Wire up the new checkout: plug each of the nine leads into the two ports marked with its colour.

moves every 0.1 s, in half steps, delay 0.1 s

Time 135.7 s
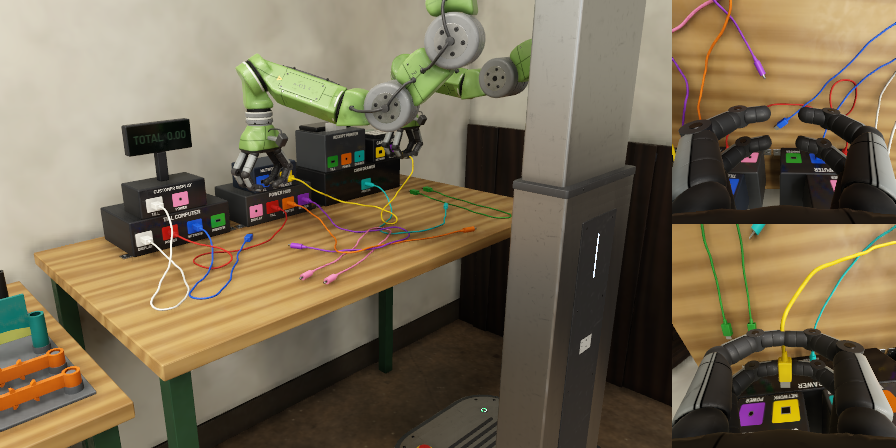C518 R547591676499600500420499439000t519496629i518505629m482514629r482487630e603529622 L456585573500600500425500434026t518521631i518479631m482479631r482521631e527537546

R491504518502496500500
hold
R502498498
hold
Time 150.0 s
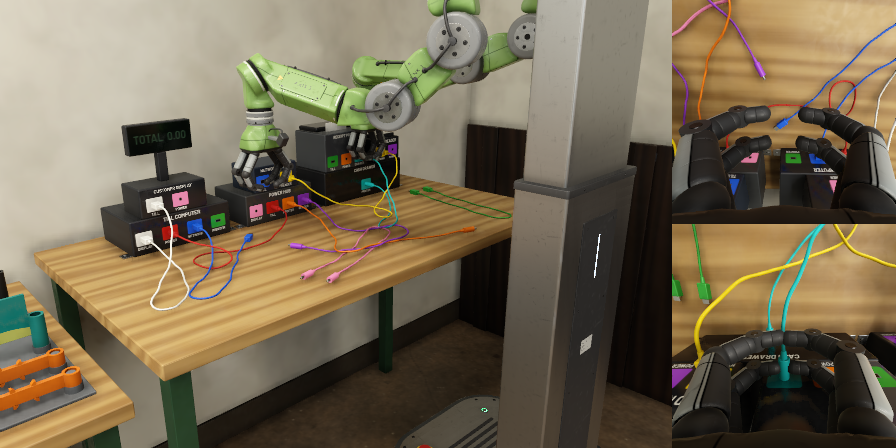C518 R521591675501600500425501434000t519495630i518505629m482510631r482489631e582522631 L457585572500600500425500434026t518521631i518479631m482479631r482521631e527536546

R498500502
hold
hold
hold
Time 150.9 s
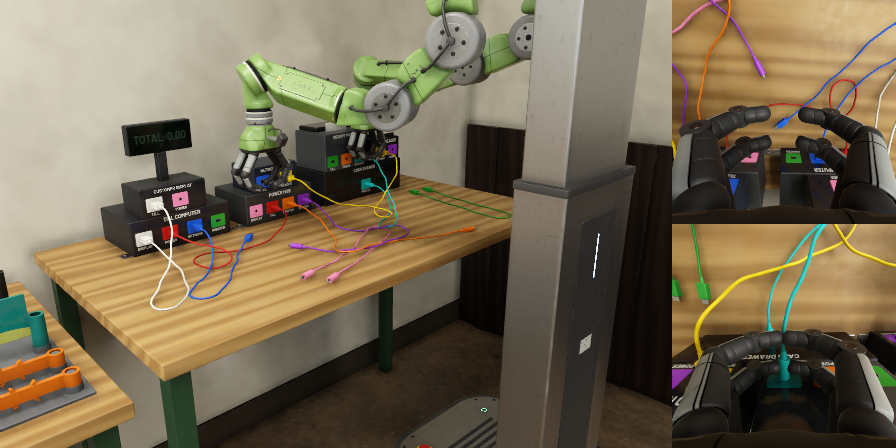C518 R521591674500600501425500434000t518492630i518506629m482511630r482488631e584522630 L456585573500600500425500434026t518521631i518479631m482479631r482521631e527536546

Rm500511501r500490501
Rt500497500i500505501m500504500r500496500
Rt500501500
Ri500499500m500498500r500501500
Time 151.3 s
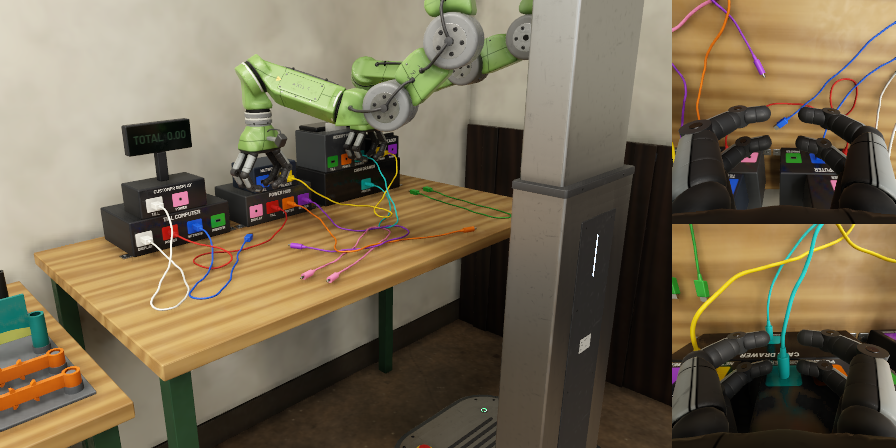C518 R520592675500600500425500434027t518479630i518521630m482522630r482478631e583522630 L456586573500600500425500434026t518521631i518479631m482479631r482521631e527536546

Ri500499500r500501500
Rr500501500
hold
R507490495
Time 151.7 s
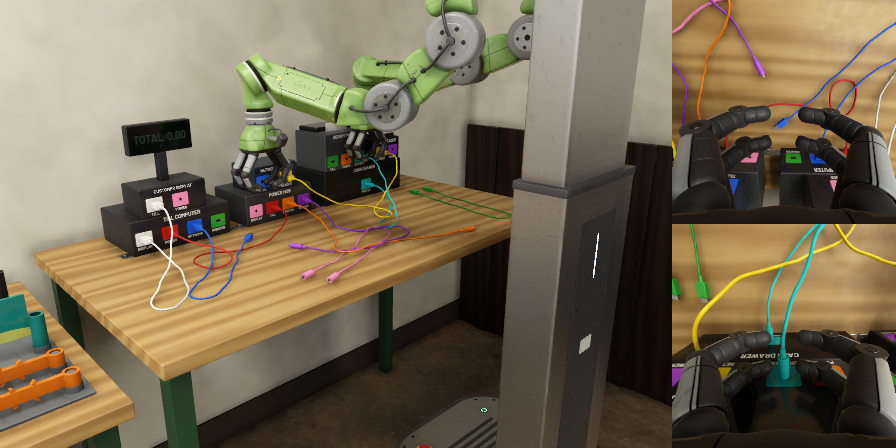C518 R521591675500600500425500434024t518480630i518520630m482520630r482479630e583522630 L456585573500600500425500434026t518521631i518479631m482479631r482521631e527536546

R515472483
R529470460500504500500
R545486430500512500500
R558504411500528500500
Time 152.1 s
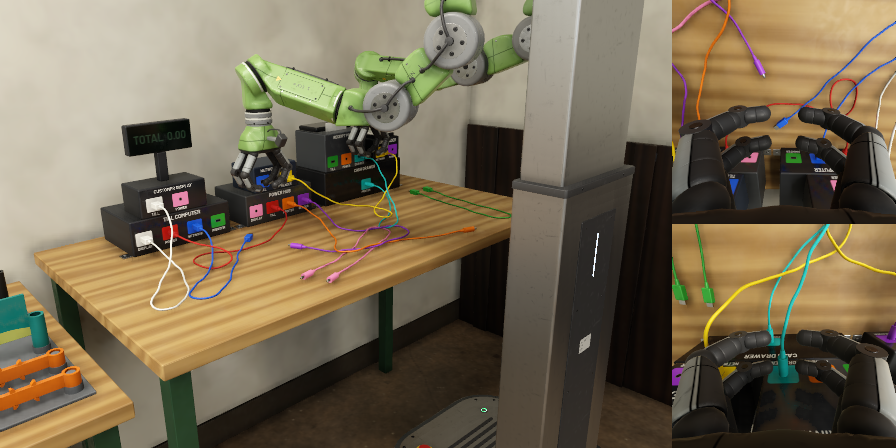C518 R523587671500600500424500435024t518480630i518520630m482520630r482480630e587523627 L456586573500600500425500434026t518521631i518479631m482479631r482521631e527536546

R561516406498552500500
R559526409498568500500
R559532409498574500500
R559532409498576498500
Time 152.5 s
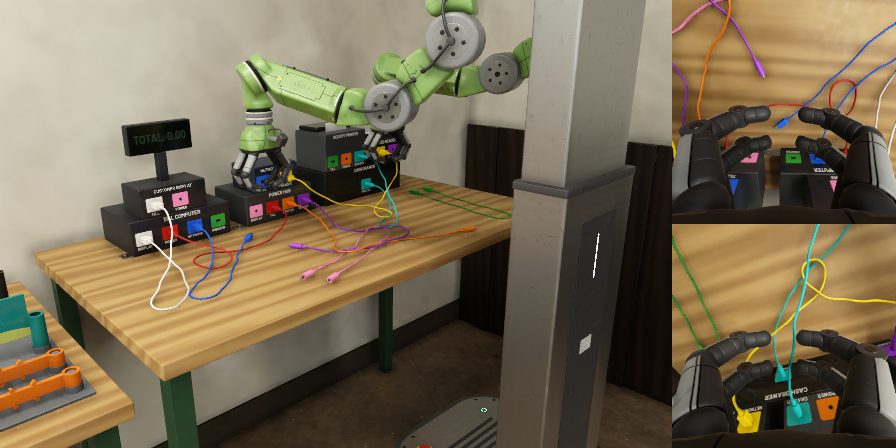C518 R535590652499600501407500464024t518480630i518520630m482520630r482480630e603527614 L456585573500600500425500434026t518521631i518479631m482479631r482521631e527536546

R557532409498574498500
R557532409498574500500
R559532409498574500500
R560530411498576500500
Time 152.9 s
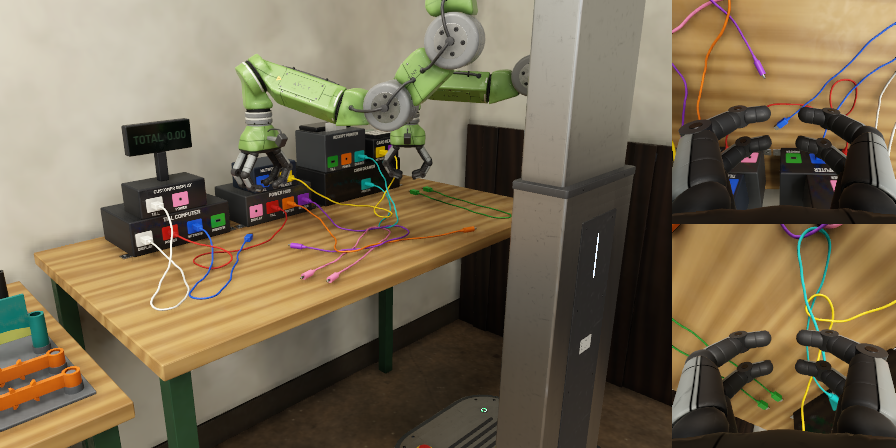C518 R547597633500600501402500518024t518480630i518520630m482520630r482480630e619527604 L456586573500600500425500434026t518521631i518479631m482479631r482521631e527536546

R560530411498576500500
R558532411498574500500
R558534411498574500500
R556532413498570500500
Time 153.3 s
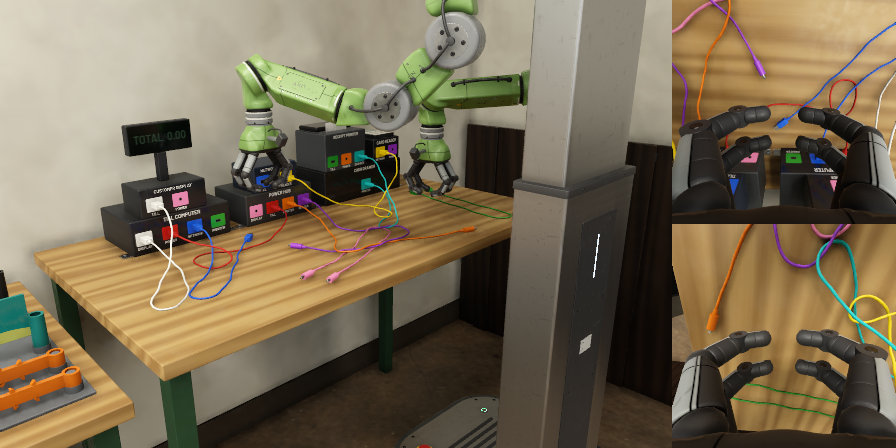C518 R560604613500600501426500567024t518480630i518520630m482520630r482480630e634525601 L456585573500600500425500434026t518521631i518479631m482479631r482521631e527536546

R551532418498560500500
R544528432498542500500
R535522448498524498500
R522514467498512500500
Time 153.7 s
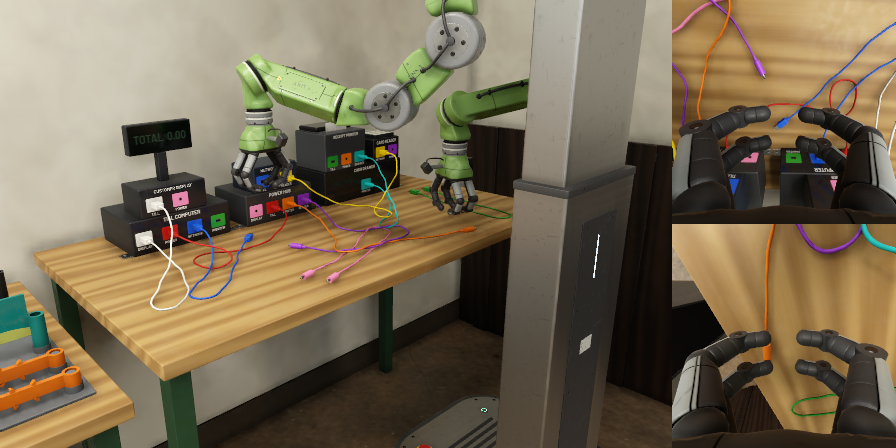C518 R571610597500600501461499592024t518480630i518520630m482520630r482480630e643522605 L456585573500600500425500434026t518521631i518479631m482479631r482521631e527536546

R511506484
R503500495
hold
hold
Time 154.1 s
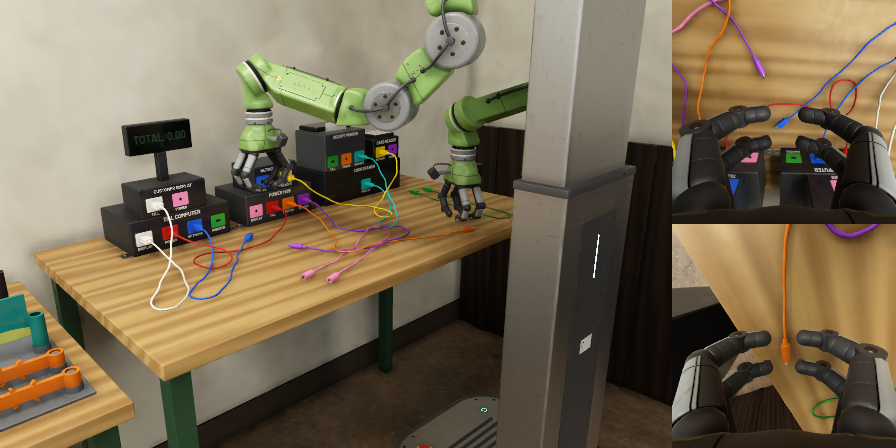C518 R574612592500600500466500594024t518480630i518520630m482520630r482480630e644522607 L456585573500600500425500434026t518521631i518479631m482479631r482521631e527536546

R506518501500496500500
R511536504t500502500i500497500m500497500r500503500e504526499 Le500498500
R509542504500496500500t500502499i500495498m500495498r500505498
R502540502500498500500t500512494i500482490m500482490r500518490
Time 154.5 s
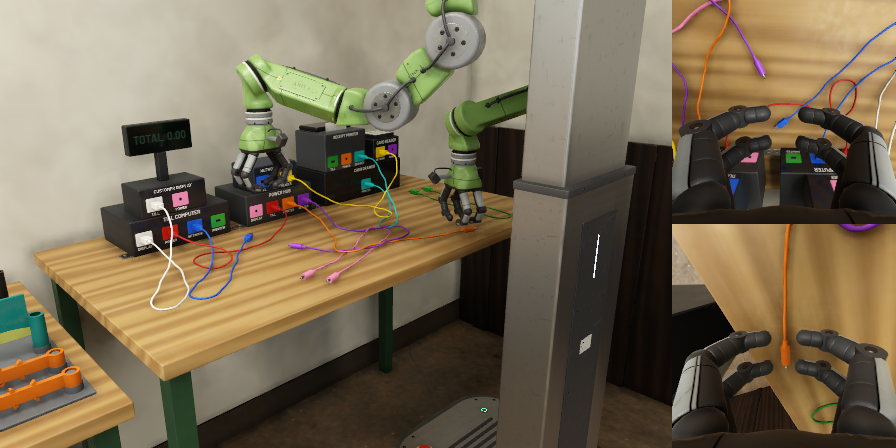C518 R574616593500600500464500593023t518481630i518520630m482519630r482480630e644524607 L456585573500600500425500434026t518521631i518479631m482479631r482521631e527536546

R502530500t500501499i500497499m500497499r500503499
R502520500t500508496i500487494m500487494r500513494
R504514499t500495503i500508505m500508506r500493506
Rt500498503i500503505m500507507
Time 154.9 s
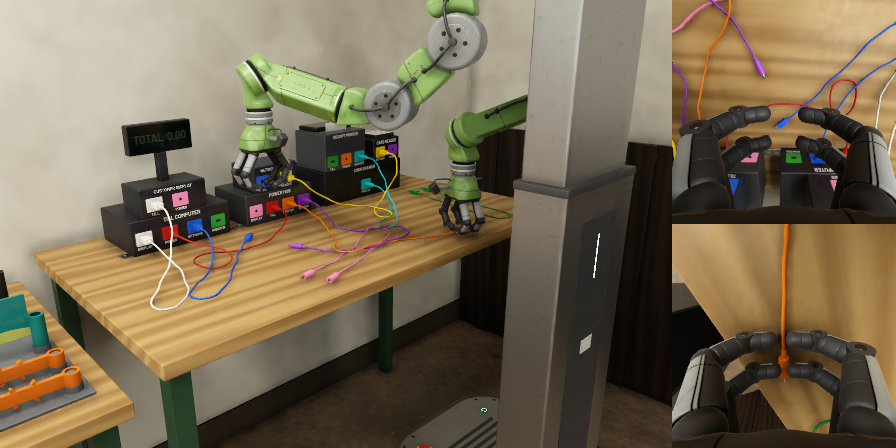C518 R574621593500600500463500593007t518487628i518510626m482510625r482489625e643527607 L456585573500600500425500434026t518521631i518479631m482479631r482521631e527536546

Rt500501503i500501505m500506506r500494506
Rt500505502i500497502
Rt500505501i500496501e504516499
R502504500t500504501i500496501
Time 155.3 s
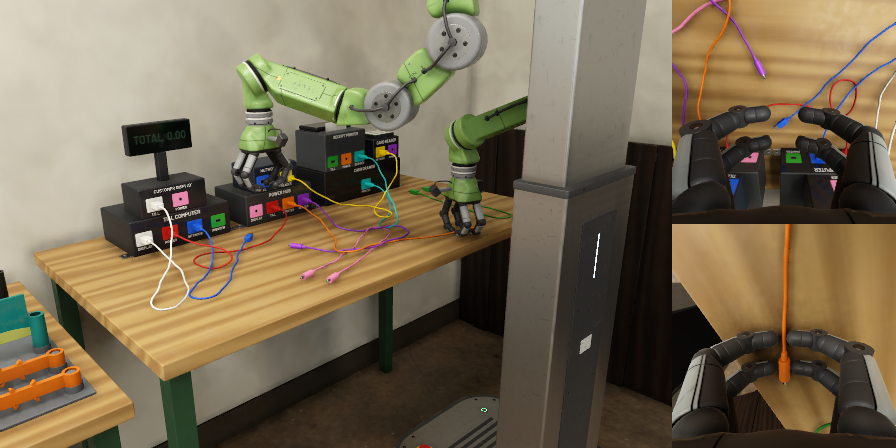C518 R575623593500600500463500593006t518488630i518510630m482515630r482484630e643528607 L456585573500600500425500434026t518521631i518479631m482479631r482521631e527536546

Rt500503501i500496501
Rt500503501i500496501
Ri500495501
Rt500503500i500495500
